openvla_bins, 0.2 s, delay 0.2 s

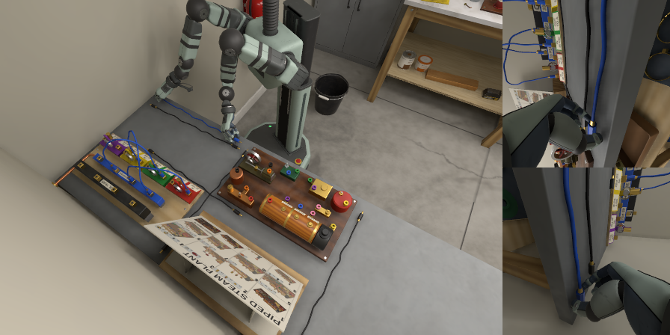R -469 -364 1392, -50 8 86, -57 72 -40, 11, tips 12 22 104, 13 56 105, 6 37 62, -8 34 55. L -75 -135 1233, 56 70 44, 58 -71 40, 14, tips 12 -21 104, 13 -58 105, 5 -37 62, -9 -34 55. Base. Camera 994, -5 -51 -86

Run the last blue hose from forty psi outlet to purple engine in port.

128 128 128 128 128 128 0 128 129 128 128 127 128 128 128 127 128 128 127 128 128 128 128 128 128 0 128 127 128 129 132 128 128 128 128 128 128 128 128 128 128
